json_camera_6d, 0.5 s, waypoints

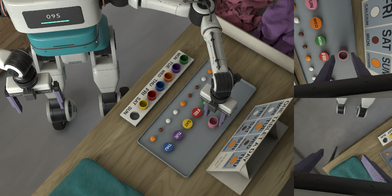R -350 28 1457, 3 48 88, 99 -11 3, 128. L 254 74 1663, 3 48 87, 78 54 -32, 54. Base. Camera 1562, -3 -48 -88
{"right": {"position": [-0.350, 0.028, 1.457], "rotation": [-0.106, -0.870, 0.482, 0.994, -0.107, 0.026], "gripper": 0.128}, "left": {"position": [0.254, 0.074, 1.663], "rotation": [0.623, -0.692, 0.364, 0.782, 0.536, -0.320], "gripper": 0.054}, "base": [0.000, 0.000, 0.000]}

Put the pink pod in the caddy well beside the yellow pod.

{"right": {"position": [-0.350, 0.028, 1.457], "rotation": [-0.106, -0.870, 0.482, 0.994, -0.107, 0.027], "gripper": 0.128}, "left": {"position": [0.255, 0.088, 1.689], "rotation": [0.623, -0.692, 0.364, 0.781, 0.536, -0.319], "gripper": 0.054}, "base": [0.000, 0.000, 0.000]}
